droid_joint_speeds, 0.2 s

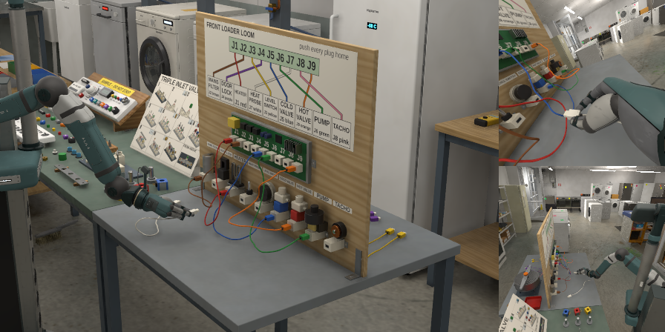R joints -65 58 94 -42 76, 338 671 73, -23 88 -42, 97 24 -3, 5, tips 16 33 124, 17 60 126, 7 45 64. Torso joints 668. Base. Camera 2529 463 995, -93 17 -33, 18 98 -1

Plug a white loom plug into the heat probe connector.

[0.03, -0.04, -0.20, 0.29, -0.02, 1.00, 0.000, 0.000, 0.000, 0.000, 0.000, 0.000, 0.000, 0.000, 0.000, 0.000, 0.000, 0.000, 0.00]
